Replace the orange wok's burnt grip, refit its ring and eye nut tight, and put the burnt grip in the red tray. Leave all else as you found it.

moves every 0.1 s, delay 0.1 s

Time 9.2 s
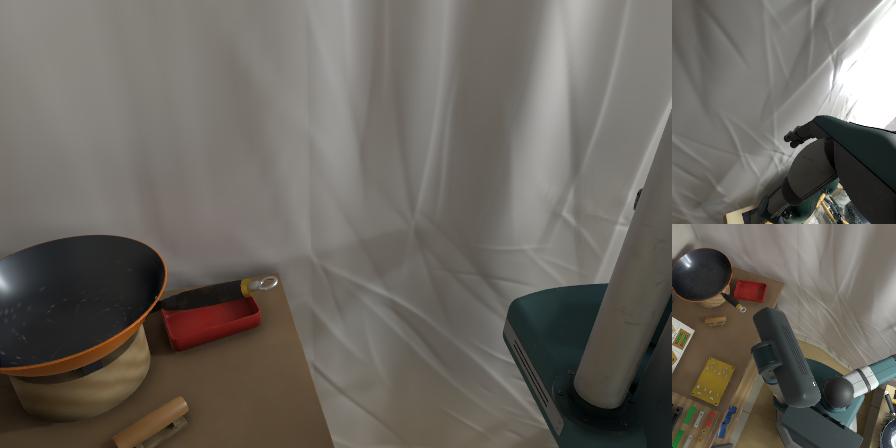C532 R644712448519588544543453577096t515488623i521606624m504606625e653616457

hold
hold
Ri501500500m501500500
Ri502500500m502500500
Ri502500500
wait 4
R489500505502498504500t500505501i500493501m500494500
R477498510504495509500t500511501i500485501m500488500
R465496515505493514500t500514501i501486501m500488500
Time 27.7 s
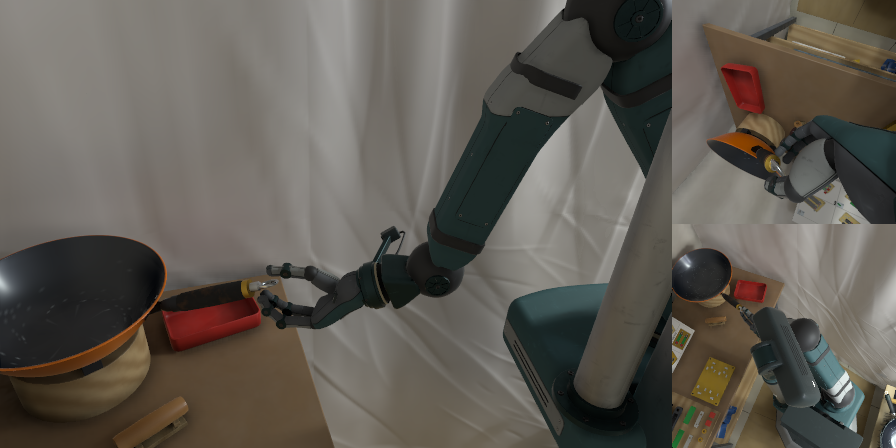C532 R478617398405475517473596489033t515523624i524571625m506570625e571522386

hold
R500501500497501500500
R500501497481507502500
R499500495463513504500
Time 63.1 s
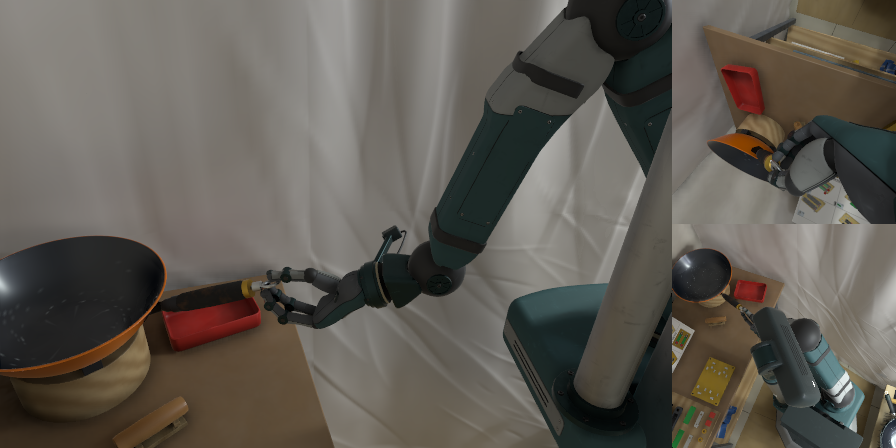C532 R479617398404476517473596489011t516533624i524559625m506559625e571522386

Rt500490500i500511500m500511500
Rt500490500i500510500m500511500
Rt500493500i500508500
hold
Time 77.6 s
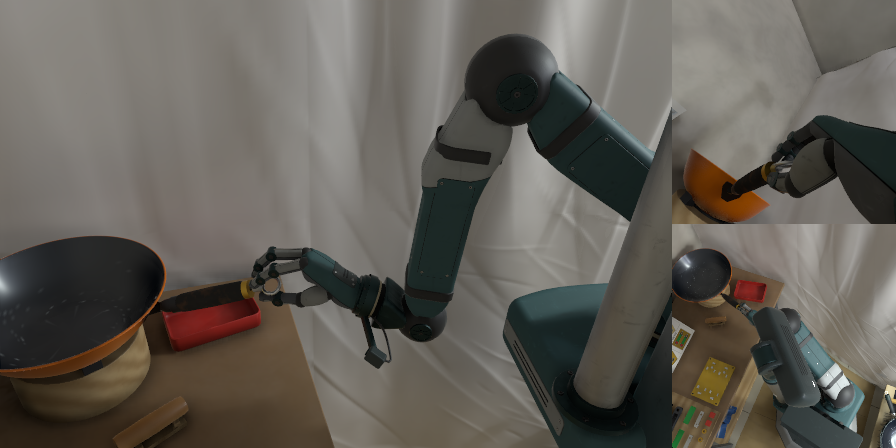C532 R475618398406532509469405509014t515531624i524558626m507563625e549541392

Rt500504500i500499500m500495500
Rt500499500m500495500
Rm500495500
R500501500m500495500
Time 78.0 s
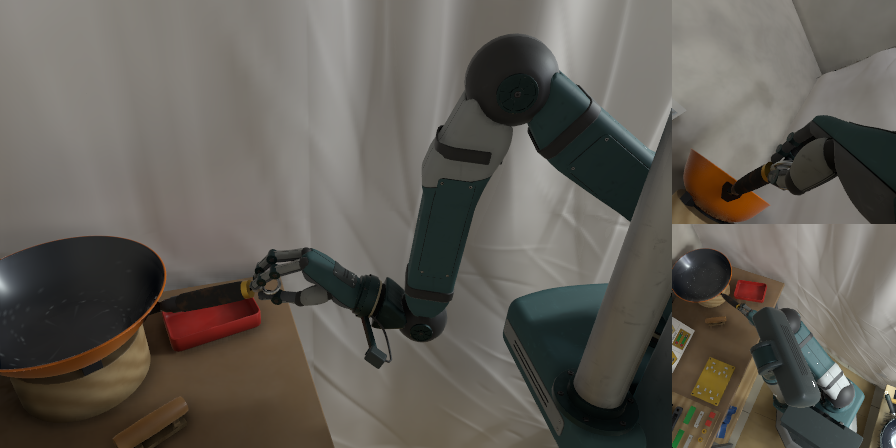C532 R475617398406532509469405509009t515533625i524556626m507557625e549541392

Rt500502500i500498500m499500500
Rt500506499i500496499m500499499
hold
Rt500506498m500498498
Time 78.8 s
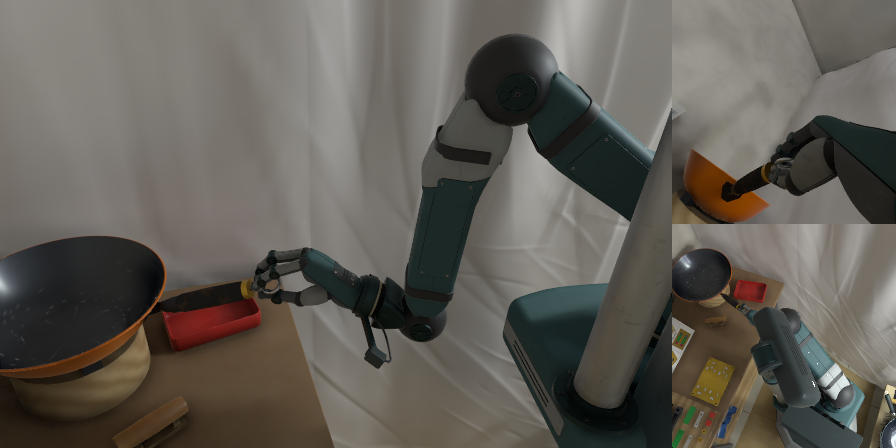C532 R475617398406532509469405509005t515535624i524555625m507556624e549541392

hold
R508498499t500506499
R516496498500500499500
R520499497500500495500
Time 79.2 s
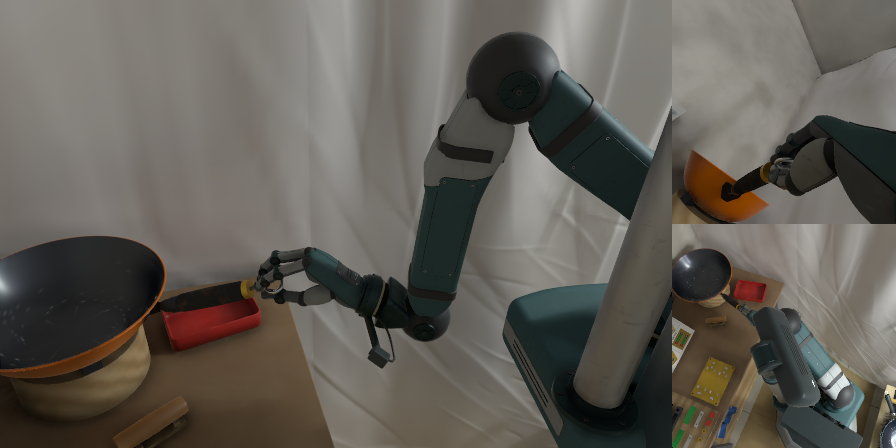C532 R477617398406532509469405509005t515534624i524554626m507555625e550541392

R518505495499500491500
R510515493498499484500
R502525492498498477500
R498531491498498472500
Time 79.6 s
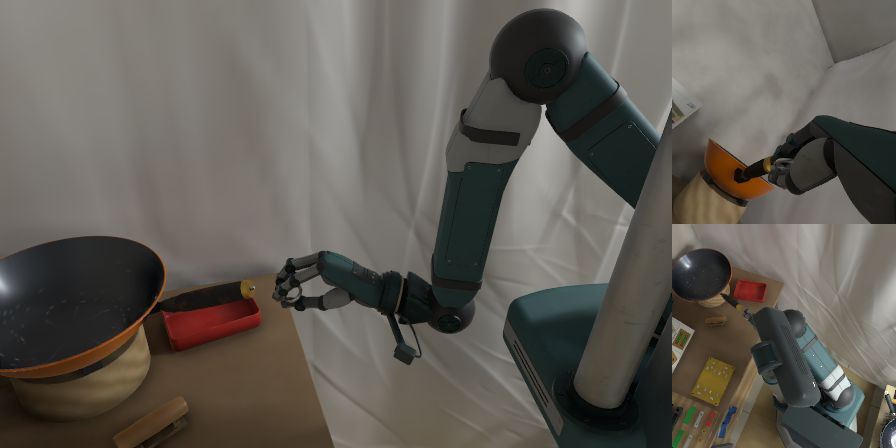C532 R483621395413549507452413510005t515534624i524554626m507555625e555535391

R498534491498498470500t501508497
R498534490499498469500t501510497i498495498
R497534490499497469500
R497535490499497469500m499496498
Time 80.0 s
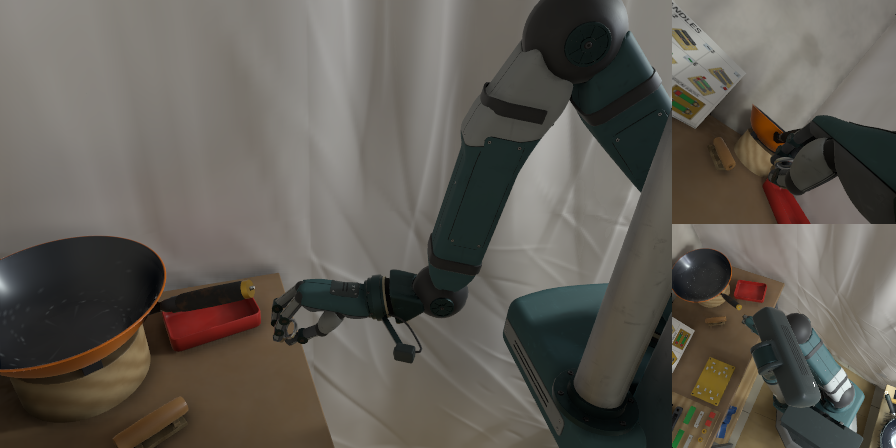C532 R483637391441581504420441509005t515535624i524554626m507555625e562528388

R497535490498497469500
R497535490499497470500
R497535491499497471500
R497536493499498478500
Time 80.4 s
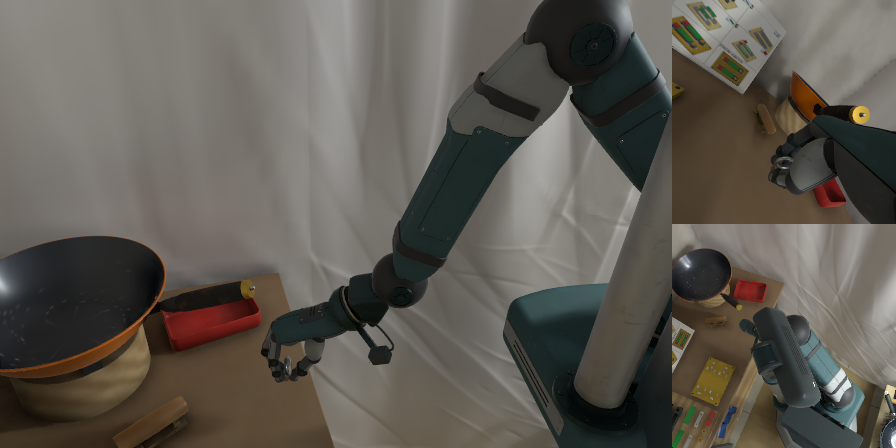C532 R483652387481598501402481506005t515535624i524554626m506555625e562528387

R498536495500499485500
R500530497500499492500
R501521499
R501511500
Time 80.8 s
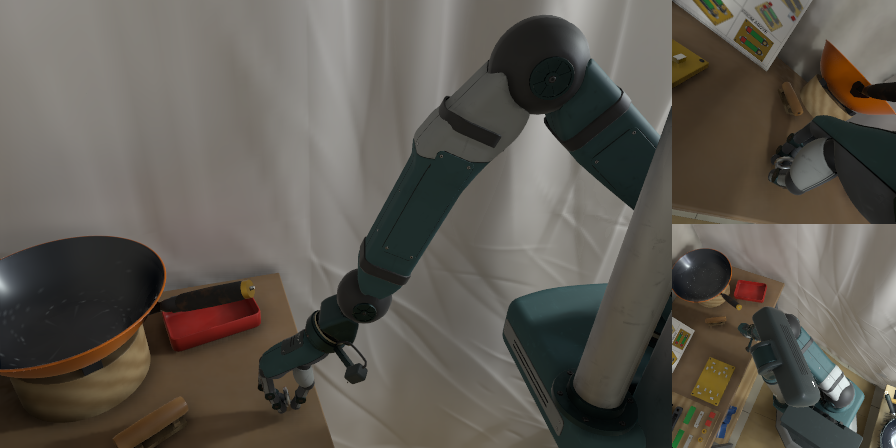C532 R483666385500600500400500504005t515535624i524554626m506555625e554536386

hold
R500501500
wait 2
R500502500
R500503500
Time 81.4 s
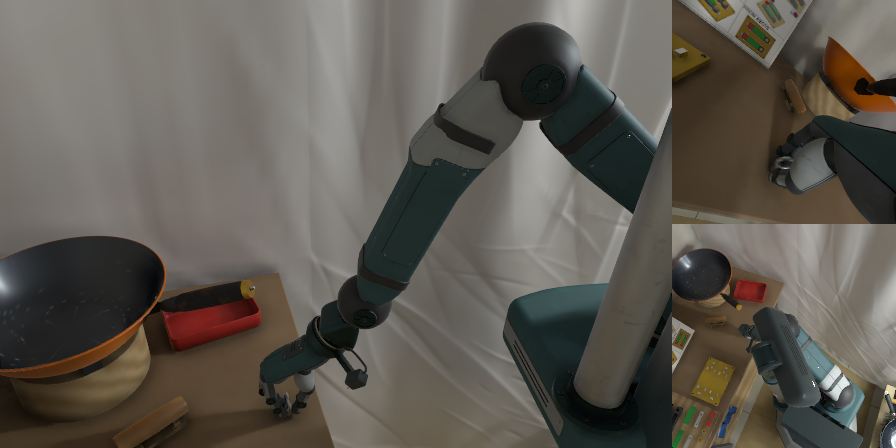C532 R483667385500600500400500504005t515535624i524554626m506555625e552537386

R500504500
R500504500
R500504500
R500503500
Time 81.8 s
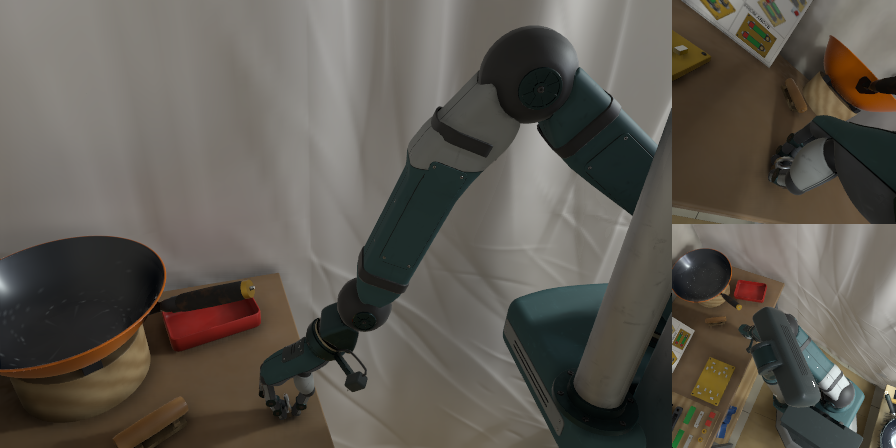C532 R483669385500600500400500504005t515535624i524554626m506555625e551538386

R500503500
R500504500
R501505500
R500501500
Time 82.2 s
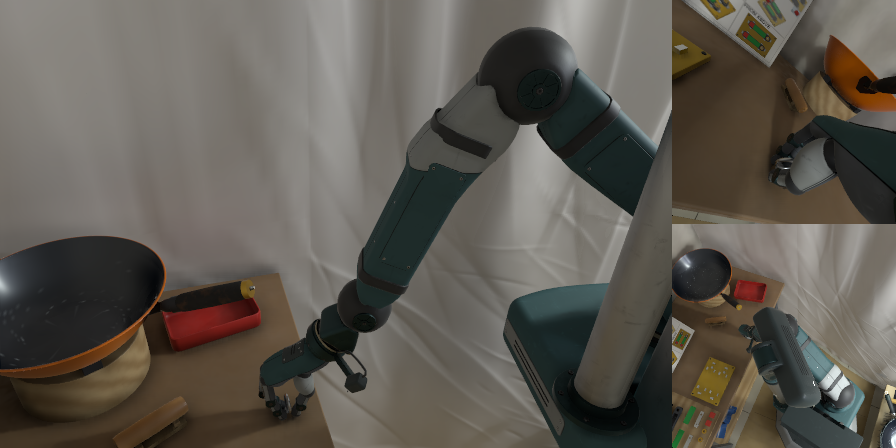C532 R483669385500600500400500504004t515535624i523554625m506555625e551539386

hold
Rt500509497m500497499
hold
hold
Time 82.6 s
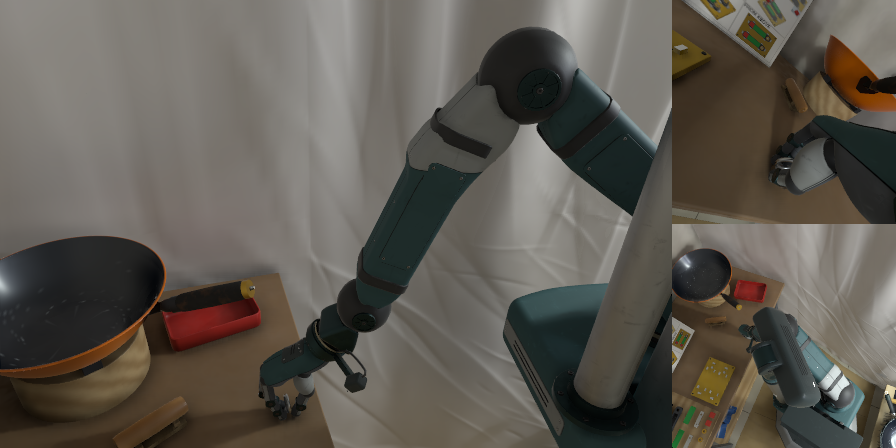C532 R483669385500600500400500504004t515535624i523554625m506555625e551538386

hold
Rt500504499i500497499m500498499
Rt501500500i500499500m500499500
Rt500498500i500502500m500502500
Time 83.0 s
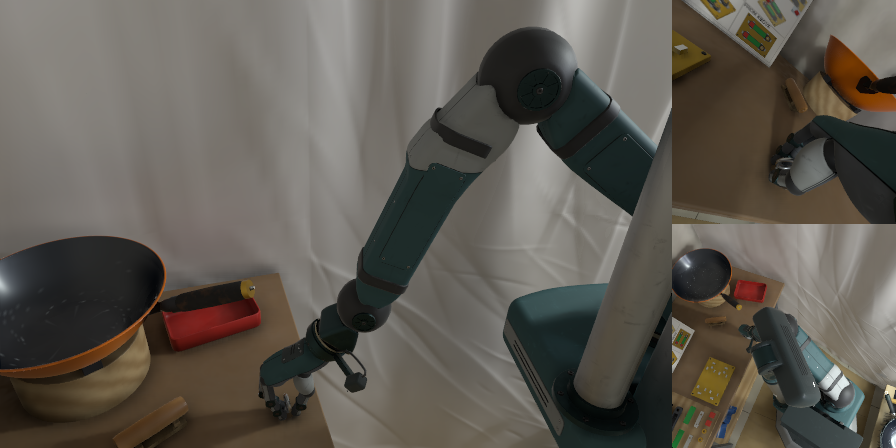C532 R483669385500600500400500504005t515535624i524554625m506555625e551538386

Rt500496500i500505500m500505500
Rt500490500i500513500m500512500
Rt500476500i500527500m500524500
Rt500473499i500524499
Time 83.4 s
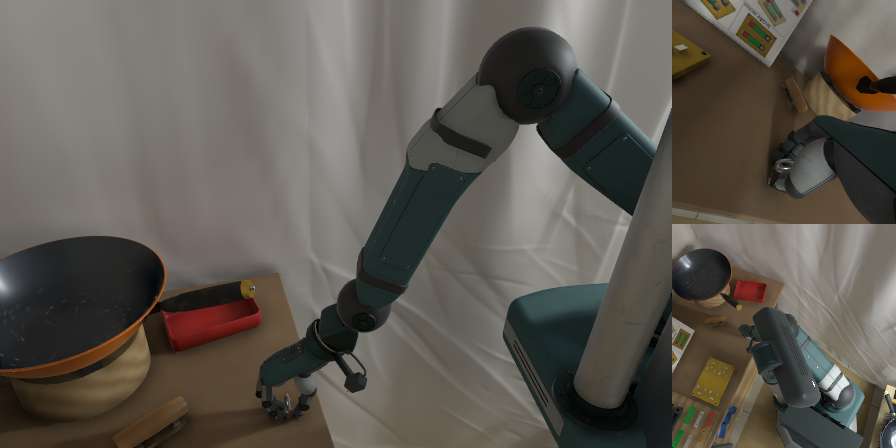C532 R483669385500600500400500504021t515527624i524563625m506564625e551538386

Rt500482499i499524497
Rt500498500i499510498
Rt500505500i500500501
R501501500i501494502
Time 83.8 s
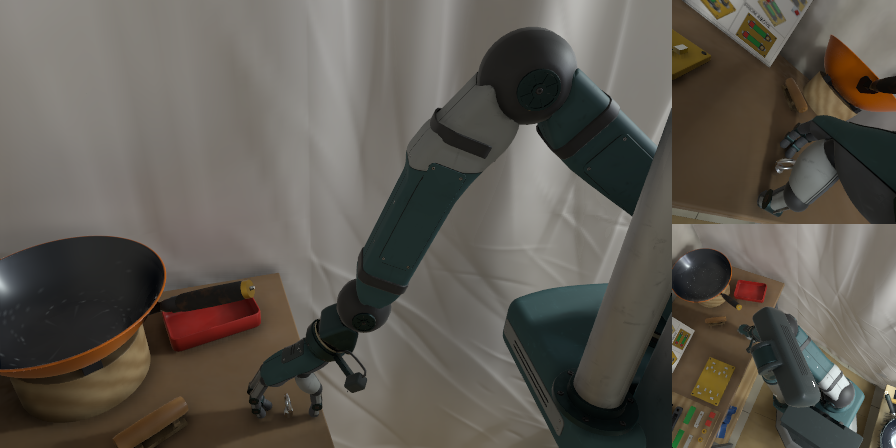C532 R483669385500600500400500504062t515508624i523588623m506581625e551538386

Rt500503500i501494501
hold
hold
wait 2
R500495500
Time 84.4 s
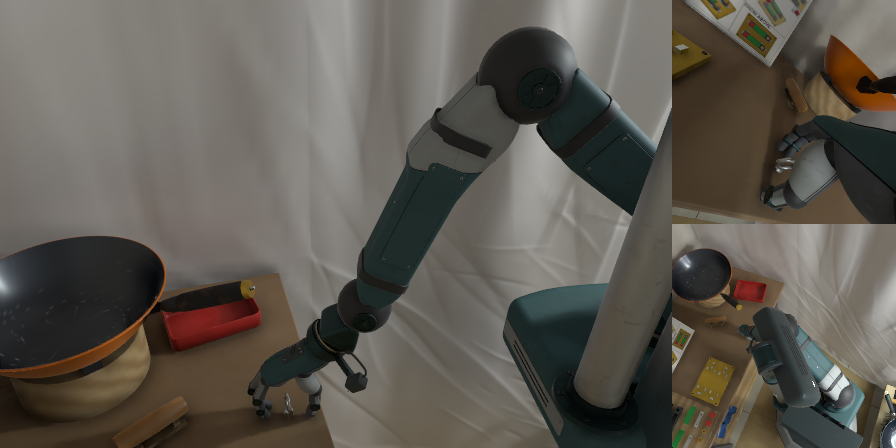C532 R483669385500600500400500504054t515512624i524582625m506581625e551538386

R500484500
R500474500
R500469500
R502466501500500503500
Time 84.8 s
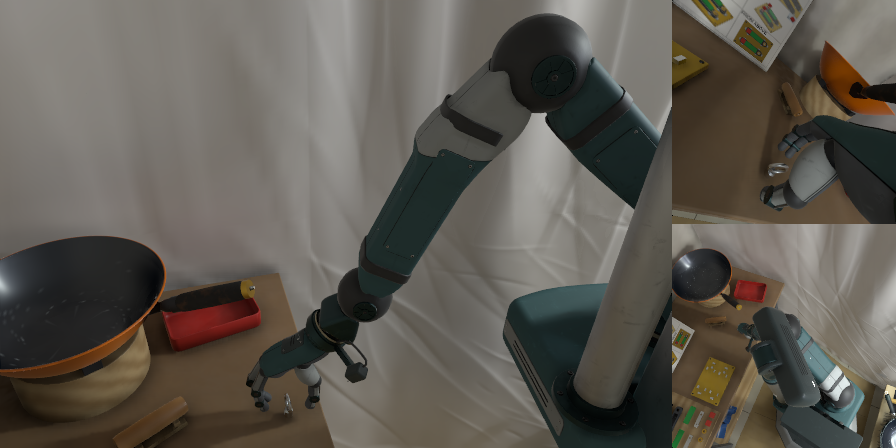C532 R483663385500600500400500504054t515512624i524582625m506581625e555534386

R505462503500501508500
R510461505500502516500
R514463508501503525500
R515466510501503530500
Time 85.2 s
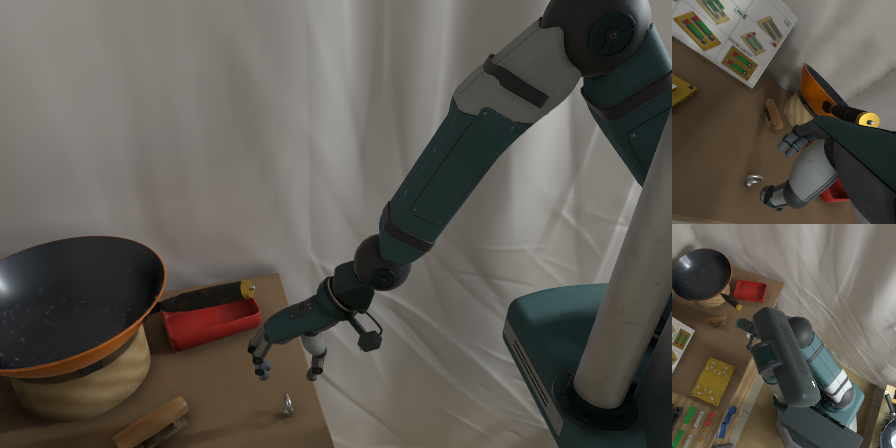C532 R484646386487599500401487506054t515512624i524582625m506581625e567524386

R513467510501503532500
R509469510501503532500
R504472511502503532500
R497476512502503533500
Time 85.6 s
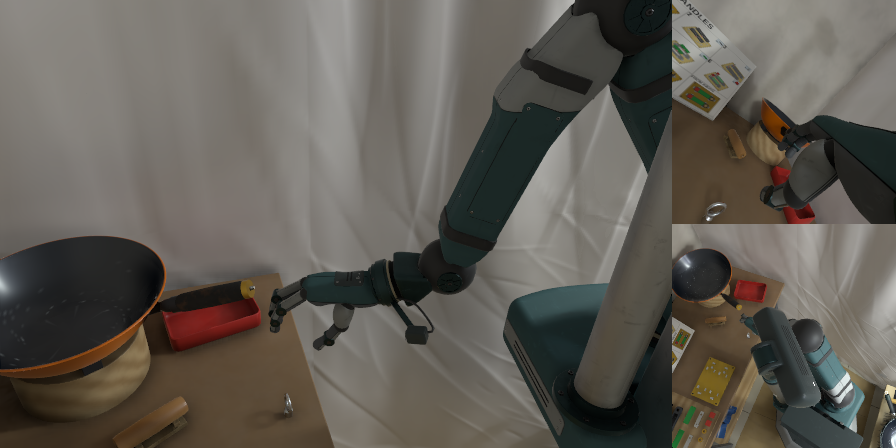C532 R488631390445584503417445509054t515512624i524582625m506581625e572521387

R490479511502503533500
R487482511502502530500
R487485510502502526500
R487491507502501520500
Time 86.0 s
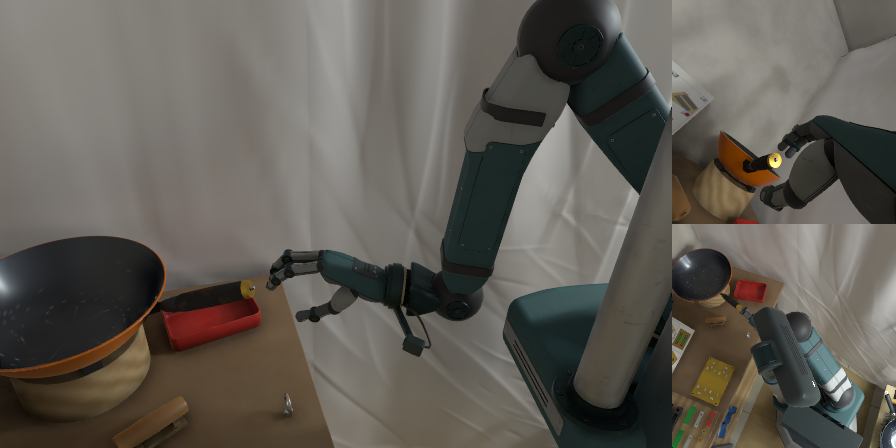C532 R484619395414551508450414510054t515512624i524582625m506581625e559530390

R485499505501500513500
R487503503
R493502502500500502500
hold
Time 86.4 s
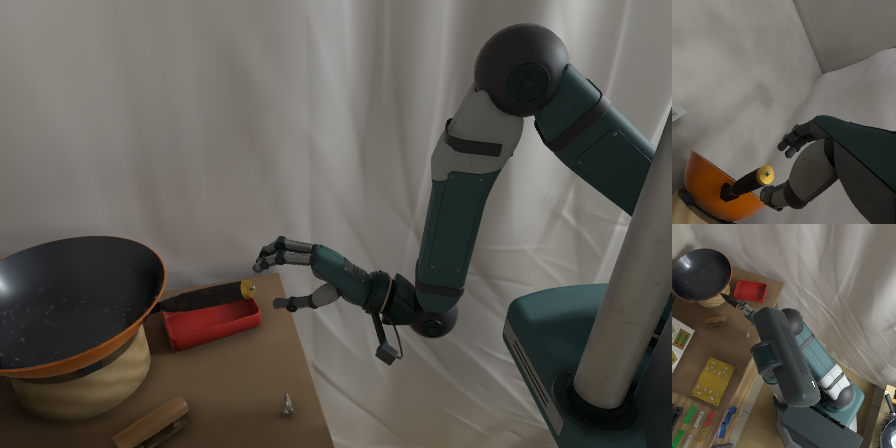C532 R478616398406533509468406509054t515512624i524582625m506581625e551539392

R500501500
hold
hold
hold
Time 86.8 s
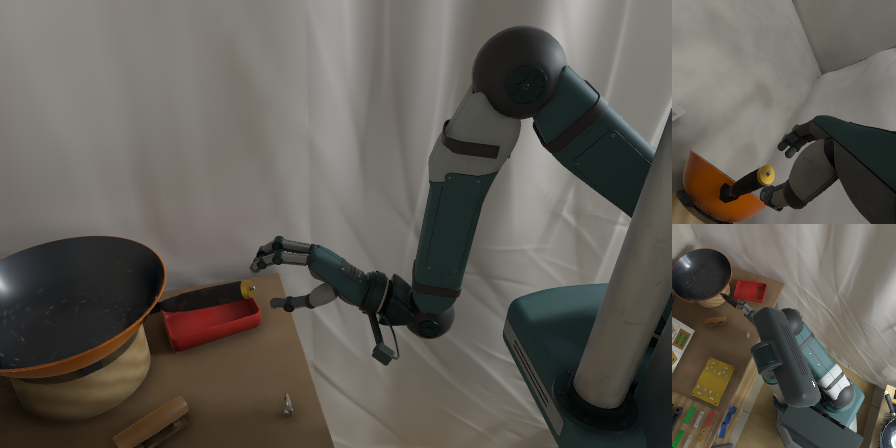C532 R477616398406533509468406509054t515512624i524582625m506581625e551539392

R493504501t500504500i500495500m500495500
R486507502
R485508502t500504500i500495500m500495500
R487506501t500504500i500495500m500496500
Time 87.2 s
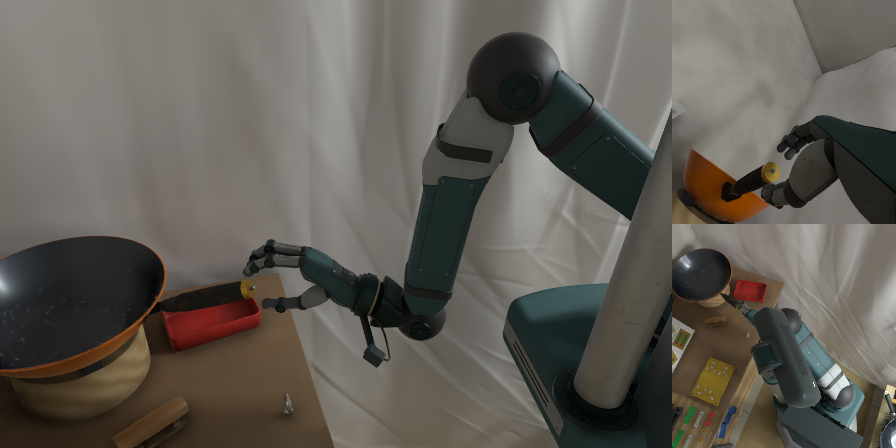C532 R473618398406533509468406509047t515515624i524577625m506577625e550541392

R493504501t500504500m500496500
Rt500504500i500496500m500496500
R500501500t500504500i500496500m500496500
Rt500504500i500496500m500496500
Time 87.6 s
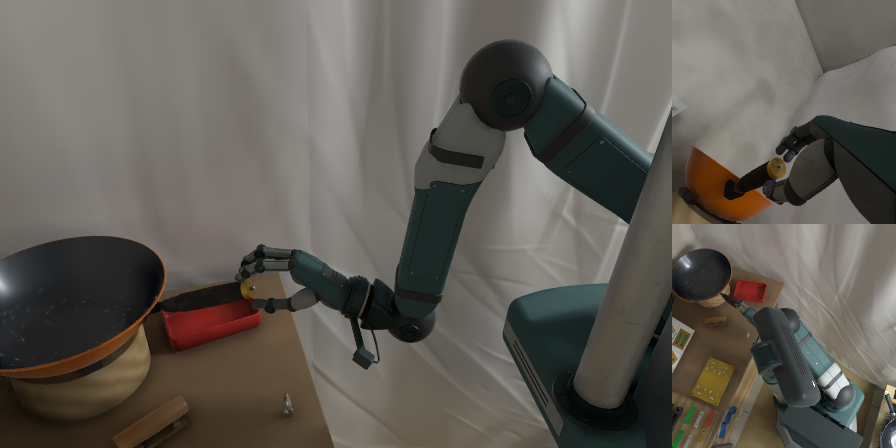C532 R471619398406533509468406509037t515520624i524572625m506572625e548543392

Rt500504500i500496500m500496500
Rt500504500i500496500m501496500
Rt500504500i500496500m501496500
Rt500504500i500496500m500496500
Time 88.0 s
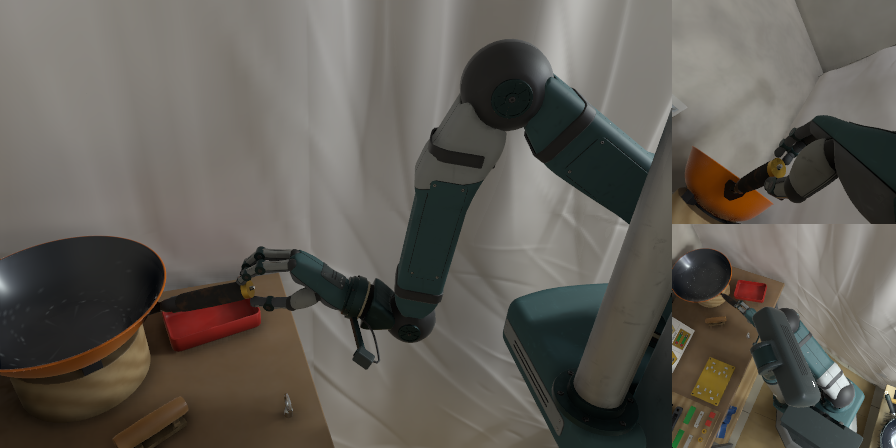C532 R471619398406533509468406509028t515524624i524567625m506567625e548543392

Rt500504500i500496500m500496500
Rt500504500i500496500m500496500
Rt500499500i500496500m500501500
Rt500501500i499500500m500499500
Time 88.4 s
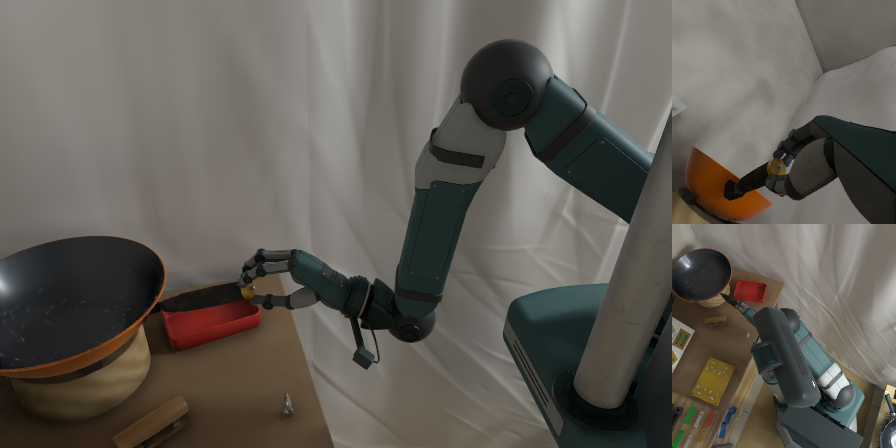C532 R471619398406533509468406509021t515527625i524563625m507563625e548543392

Rt500506499i499499500m500498499
Rt501511498i499498499m500495499
Rt500508498m500497499
Rt500508498i500496499m499495499
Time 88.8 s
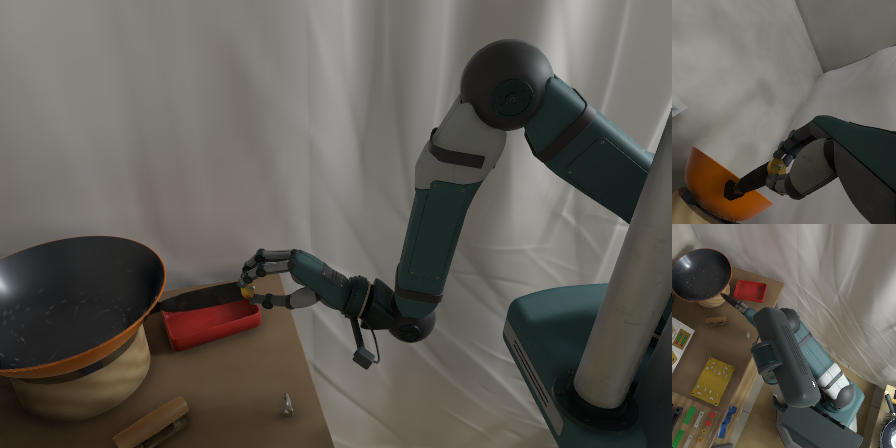C532 R471619398406533509468406509020t515528624i524563625m507563625e548543392

hold
hold
R509498499
R517495499
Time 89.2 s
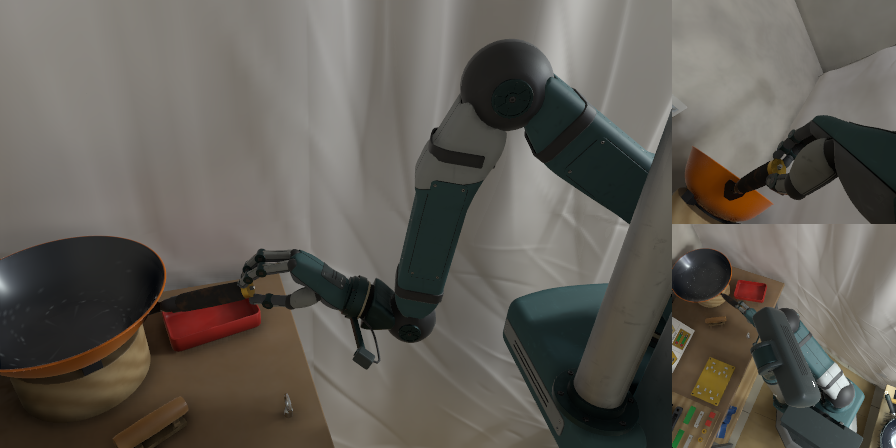C532 R471619398406533509468406509019t515528624i524563625m506563626e548543392

R523494498
R524496499500501498500
R520506503499501489500
R516517508498502480500t500509498m500495498
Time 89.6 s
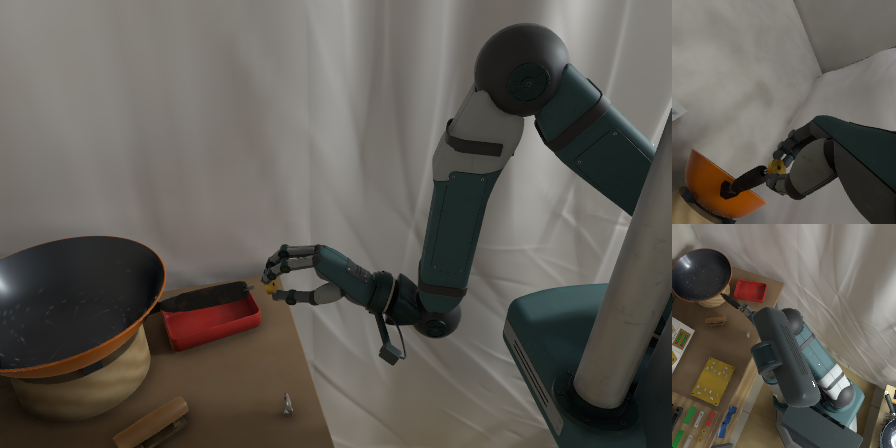C532 R481617398407536510465407509019t515528624i524562625m506563626e552539392

R512526512497503474500i499496499
R509532514496503470500t501510498m500494498
R503535515496503467500t501511497m500494497
R498536516495503466500
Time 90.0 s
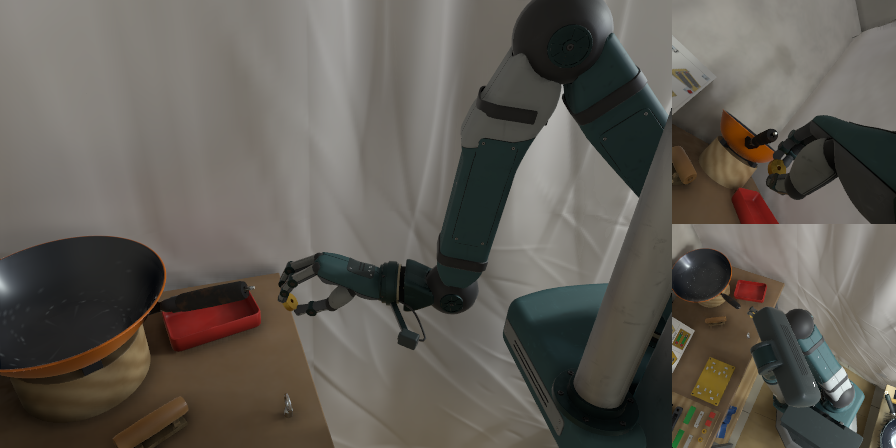C532 R486630403428569511433428516019t515528624i524562625m506563626e561530393

R490537516495502466500
R483538516494502467500i499495499
R478539517494502467500
R477540516494501469500
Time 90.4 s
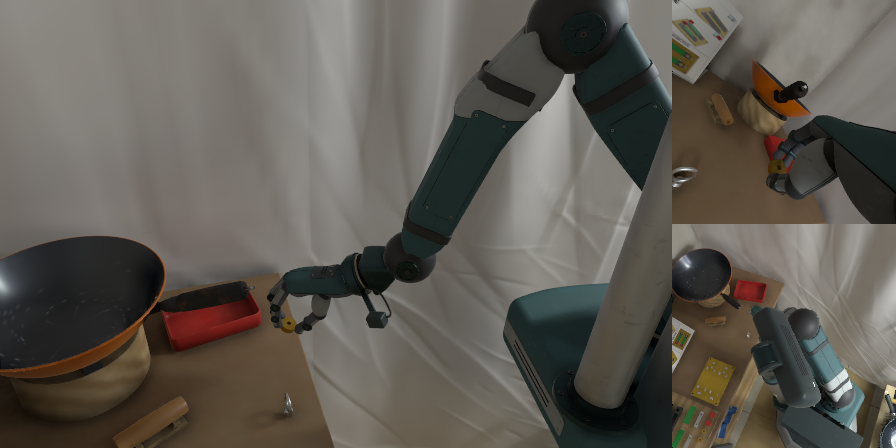C532 R482647409469595506408468522019t515529624i524562625m506563625e564527395

R482540512495500476500
R489539508497500485500
R495533505499500493500
R499525502
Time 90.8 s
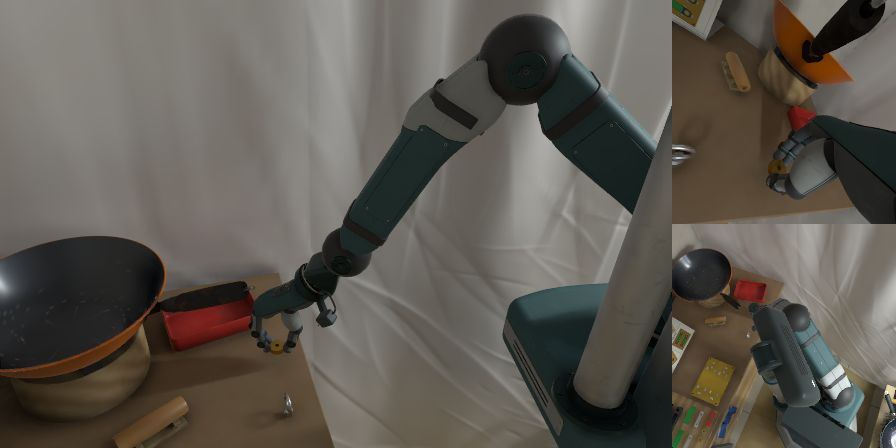C532 R476663413499600500403499524019t515529624i524562626m506563625e554537398

R500515501500500500500
R501509500
hold
hold
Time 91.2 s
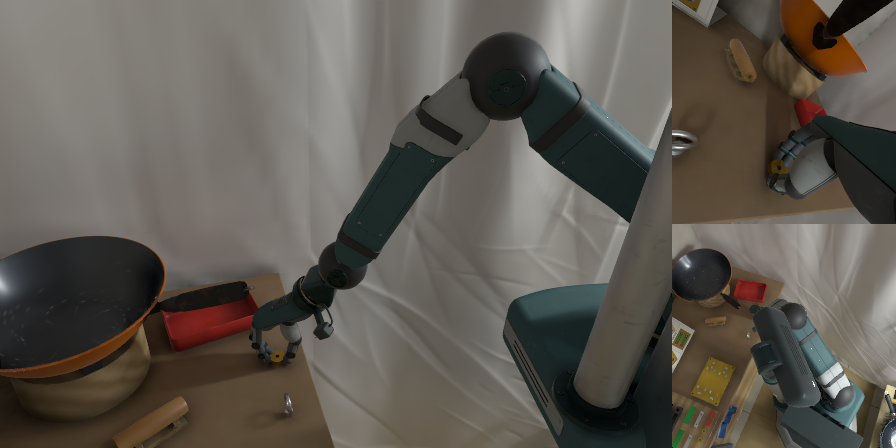C532 R476669414500600500403500524019t515529624i524562626m506563625e550542399

R500501500
hold
Rt500508499i500497499m500496499
Rt500503500i500499500m500498500
Rt500499500i500501500m500501500
Rt500497500i500503500m500503500
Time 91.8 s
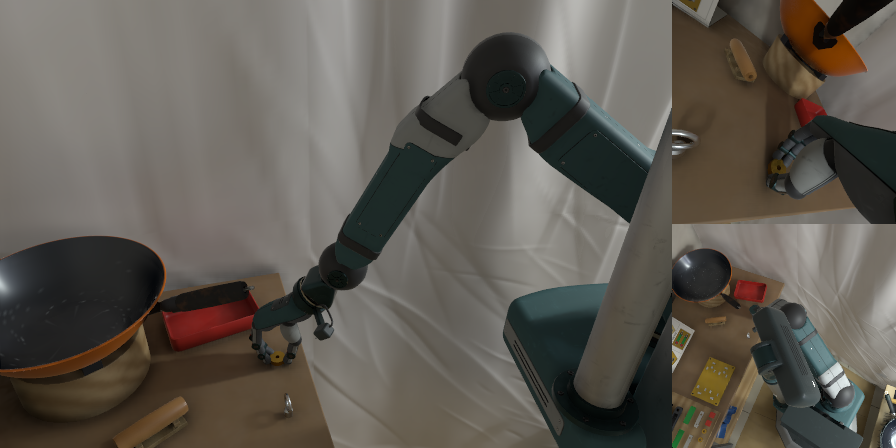C532 R476669414500600500403500524020t515528625i524562626m506563626e550542399

Rt500495499i500505499m500505499
Rt500483499i500518499m500514499
Rt500478499i500520500m500519500
Rt500486500
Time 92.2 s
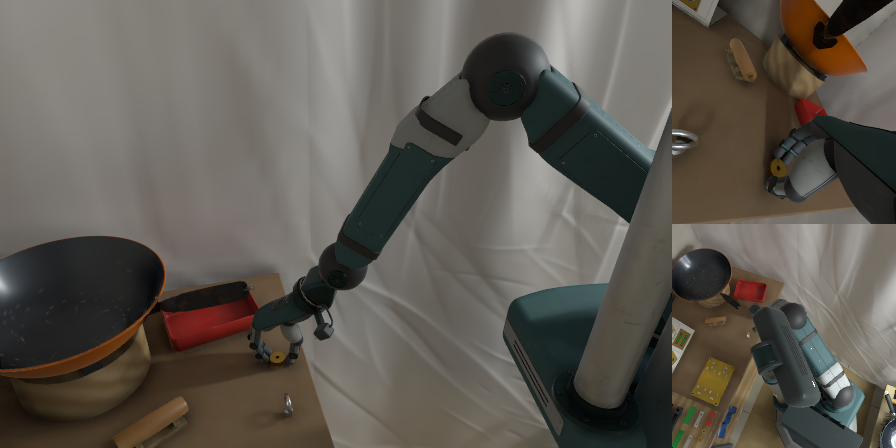C532 R476669414500600500403500524034t515521624i524570625m506570625e550542399

hold
hold
Rt500501500
hold
R500499500
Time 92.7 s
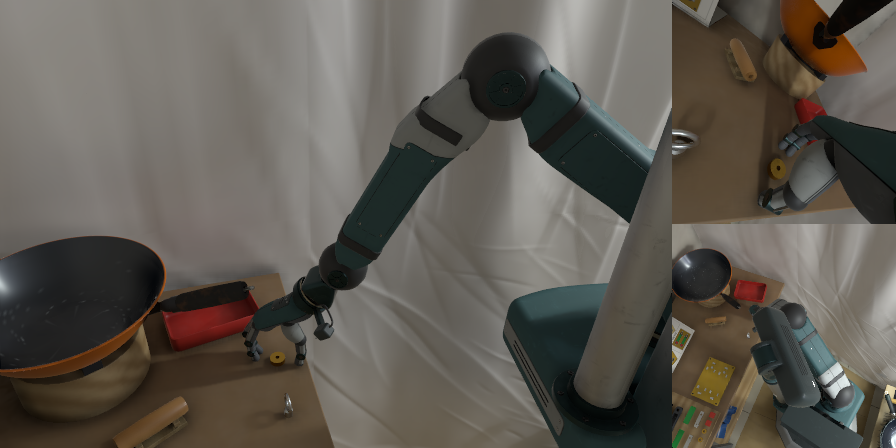C532 R476669414500600500403500524062t515508624i524585625m506585625e550542399

R500489500
R501478500499501500500
R502469499495506498500
R503464498491512496500
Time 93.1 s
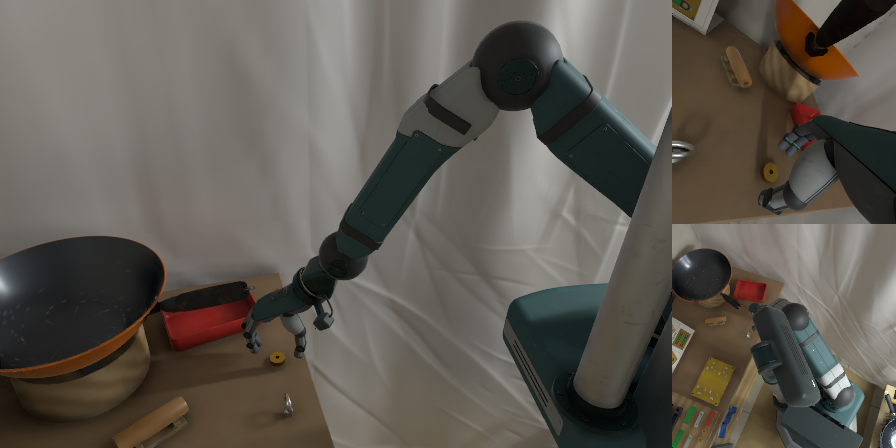C532 R476662413500600499403501525062t515508624i524585625m506585625e552539399

R505463496486518494500
R506463495483523492500
R507464494483526491500
R506465494484527491500
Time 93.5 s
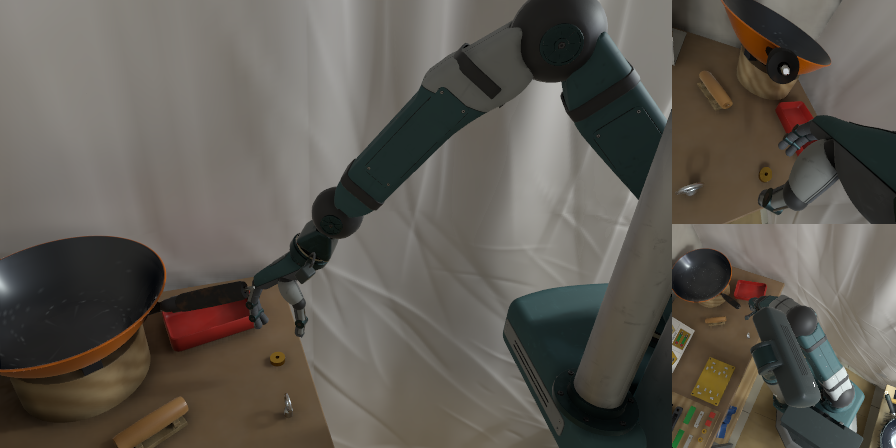C532 R478646411506597477415517550062t515508624i524585625m506585625e561530397

R504466495485527491500
R503467495486528490500
R500469495487528490500
R498471496489528489500
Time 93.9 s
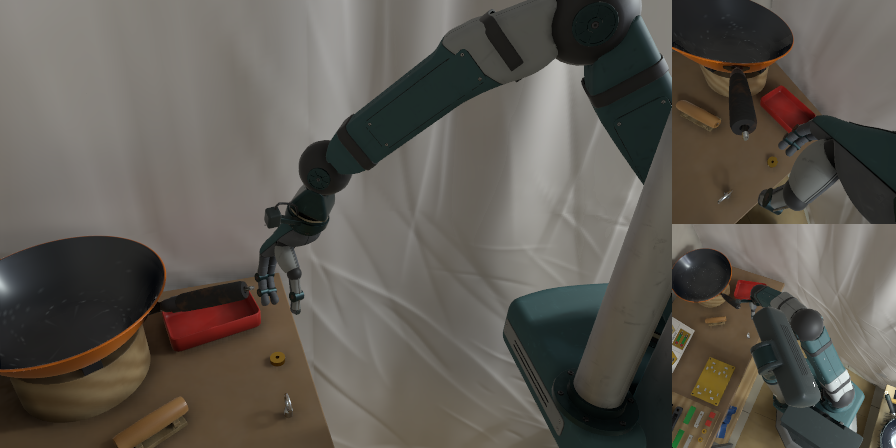C532 R480631408504589454445540573062t515508624i524585625m506585625e567525395

R495473497490529489500
R493474496491529488500
R491476496493529488500
R488477496494529488500
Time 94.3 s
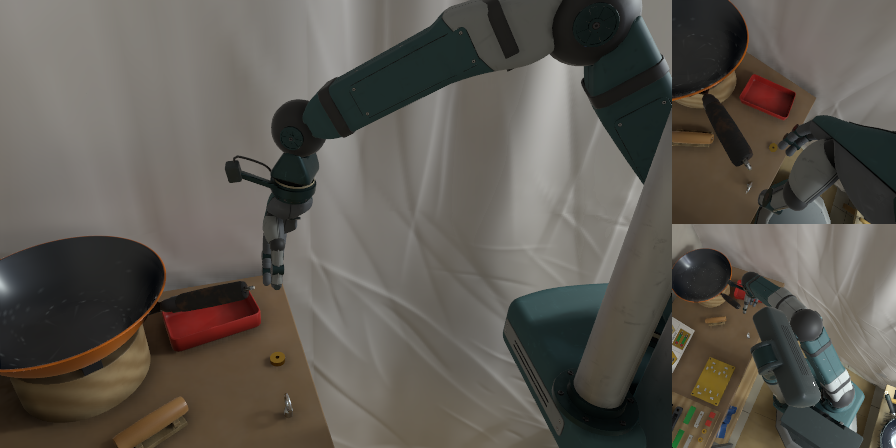C532 R477619406495581442487557581062t515508624i524585625m506585625e567525395

R481481497496528488500
R474487498498525489500
R466501501499516492500
R463513503
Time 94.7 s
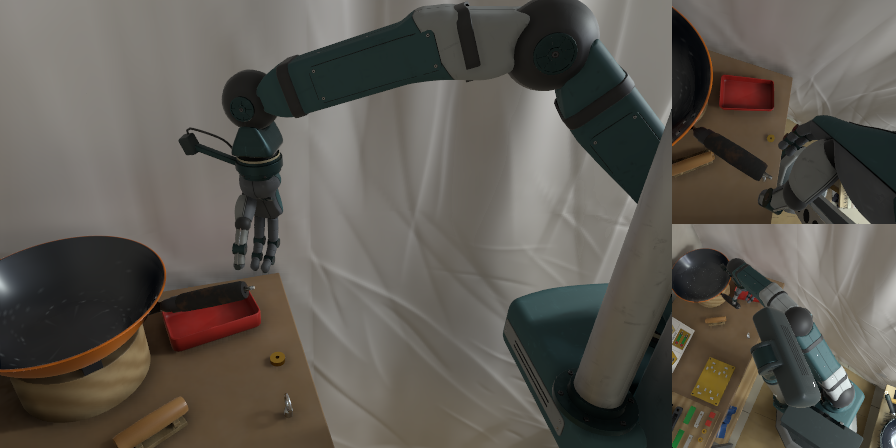C532 R468611405486580442527560575062t515508624i524585625m506585625e558532395

R468517503
R478513502
R490507501
hold
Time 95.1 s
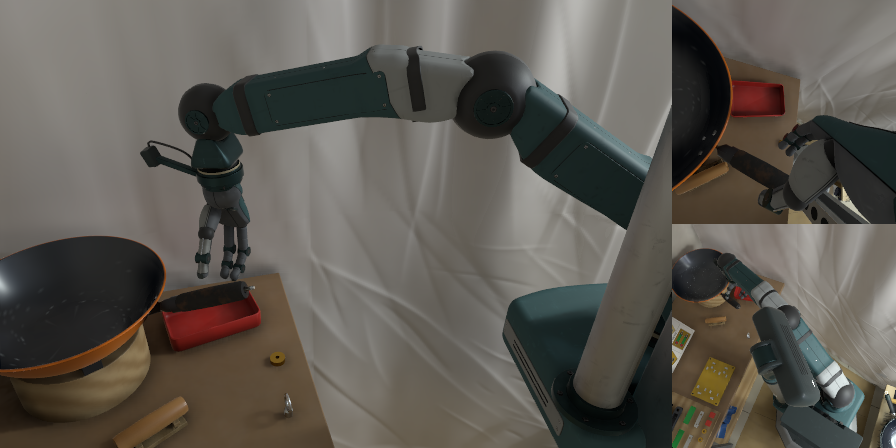C532 R456616405486580442530559575062t515508624i524585625m506585625e546547397

R500501500
hold
hold
R499507496500499500500t500506500i500495500m500495500
R498513491
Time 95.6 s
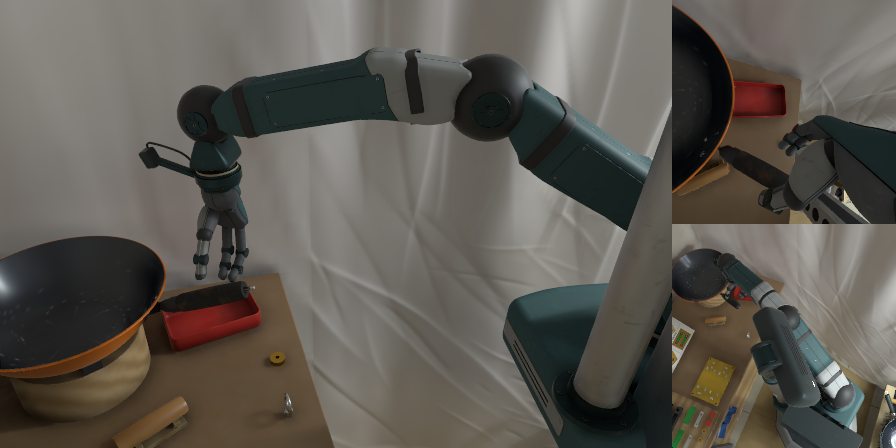C532 R456617405486580442529559575062t515508624i524585625m506585625e545548397

R497515489500499500500i500495500m500495500
R498513491500499500500t500504500i500495500m500495500
R499508495500499500500t500504500i500495500m500495500
Rt500504500i500495500m500495500
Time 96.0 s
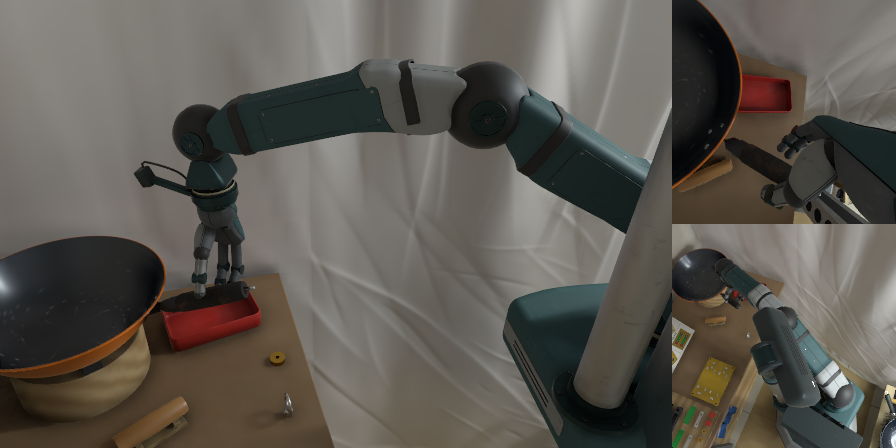C532 R455622401487580442528559575048t515515624i524578625m506578625e544549395

Rt500504500i500495500m500495500
Rt500504500i500495500m500495500
Rt500504500i500495500m500495500
Rt500504500i500495500m500495500
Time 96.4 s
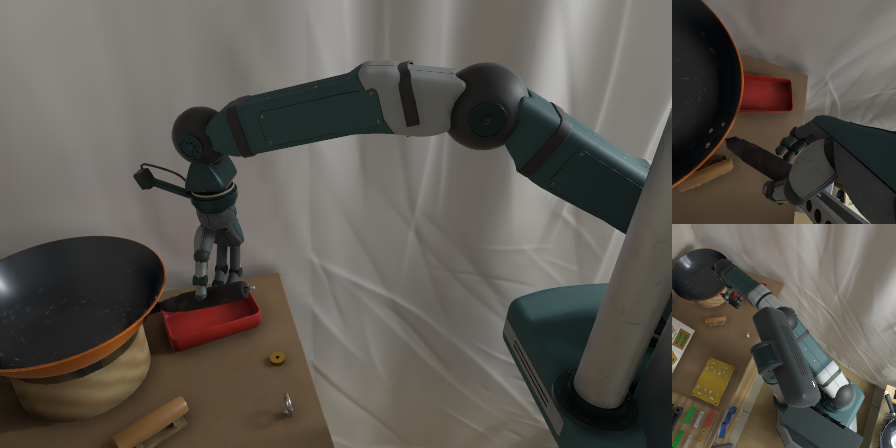C532 R455622401487580442528559576037t515519624i524572625m506572625e544550395

Rt500504500i500495500m500495500
Rt500504500i500495500m500495500
Rt500504500i500495500m500494500
Rt500504500i500499500m500500499
